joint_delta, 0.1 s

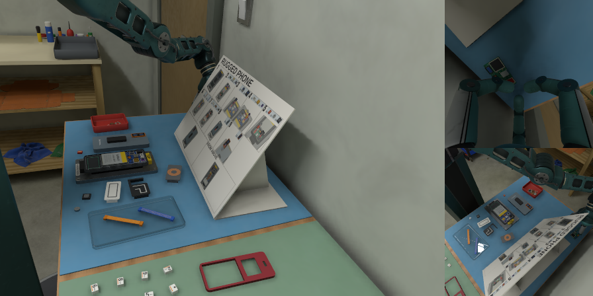R joints -21 51 33 -40 -94 -74, 604 122 17, 3 -1 -100, -11 99 -2, 19, tips 0 -18 137, 16 9 136, -16 9 137. Torso joints 663. Base. Camera -110 -693 498, 61 62 -49, 75 -66 9

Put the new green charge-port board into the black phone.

R520465570496483466501t500500499i500500500m500500499 B500500500
